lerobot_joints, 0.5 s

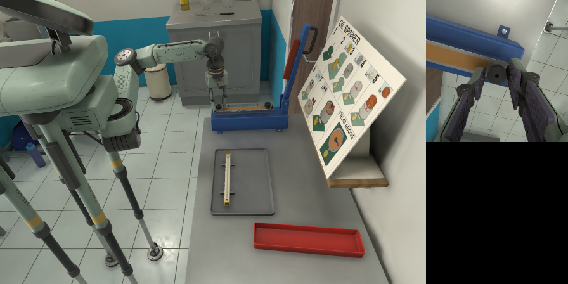R joints -97 105 76 110 -109 -97 -118, 567 280 121, 0 0 -100, -98 -20 0, 33. Torso joints 609. Base. Camera 554 -779 778, -2 77 -63, 100 -4 -8
{"j1.pos": -97.3, "j2.pos": 105.3, "j3.pos": 76.1, "j4.pos": 110.2, "j5.pos": -109.4, "j6.pos": -97.3, "j7.pos": -117.7, "grip.pos": 28, "t1.pos": 608.5, "forward.pos": 0.0, "left.pos": 0.0, "turn_left.pos": 0.0}

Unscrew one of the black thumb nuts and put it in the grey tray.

{"j1.pos": -96.6, "j2.pos": 102.8, "j3.pos": 74.3, "j4.pos": 110.2, "j5.pos": -107.6, "j6.pos": -99.8, "j7.pos": -55.2, "grip.pos": 28, "t1.pos": 607.5, "forward.pos": 0.0, "left.pos": 0.0, "turn_left.pos": 0.0}
